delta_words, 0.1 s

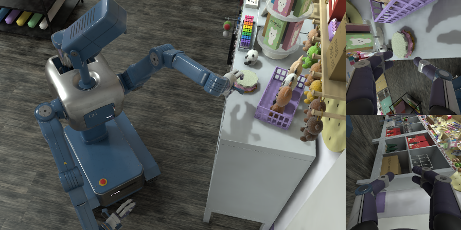R -185 1719 729, 70 -1 72, 7 -100 -7, 38, tips 0 -28 145, 12 27 146, -12 26 146. L 286 1165 1054, 49 63 60, -40 77 -49, 44, tips 0 31 146, 12 -30 146, -12 -30 147. Camera 2216, 1 80 60, 100 -1 0

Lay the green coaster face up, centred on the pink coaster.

done
